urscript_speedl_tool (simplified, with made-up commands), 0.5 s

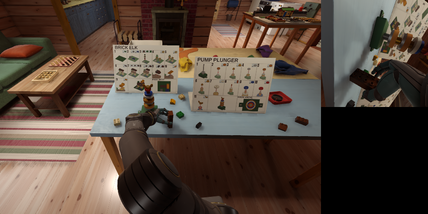R 45 509 479, 86 50 9, -11 0 99, 45, tips 13 11 104, 20 69 106, 5 68 105. Base. Head -5 42. Camera 1344, 0 67 74, 100 0 0

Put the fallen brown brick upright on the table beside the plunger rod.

speedl(in_tool([0.000, 0.000, 0.000, 0.00, 0.00, 0.00]), a=5)
rq_move(154)
set_thumb([0.000, 0.013, 0.001])
set_index([0.000, -0.016, 0.000])
set_middle([0.000, -0.016, 0.000])
set_base([0.000, 0.000, 0.000])
set_head([0.00, 0.00])
